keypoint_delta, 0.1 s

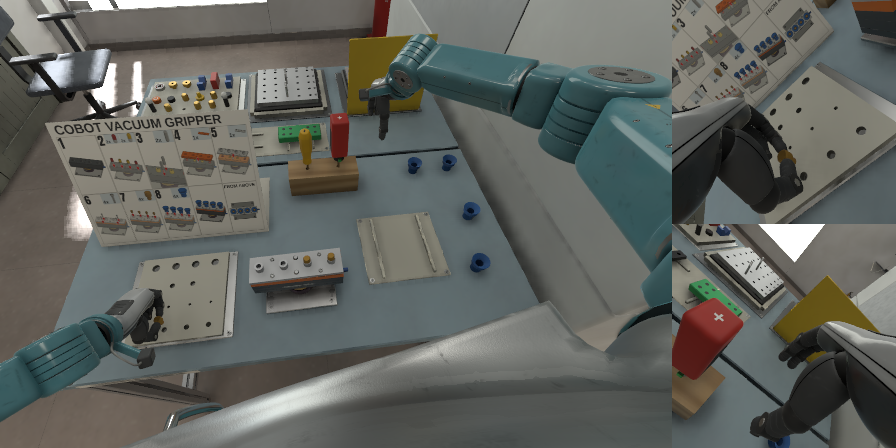R 102 470 616, -2 100 0, -14 0 99, 74, tips 15 2 124, 24 91 126, 7 91 125. L -357 619 180, 0 100 0, 13 0 -99, 3, tips 17 -33 106, 18 -59 108, 6 -44 69. Base. Head -17 56. Camera 673, 0 83 56, 100 0 0

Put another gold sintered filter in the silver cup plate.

R500500500501501496500501505t500500500i500501500m500500500 L539470516499500504501500495t501499500i500503499m500500498 E501500
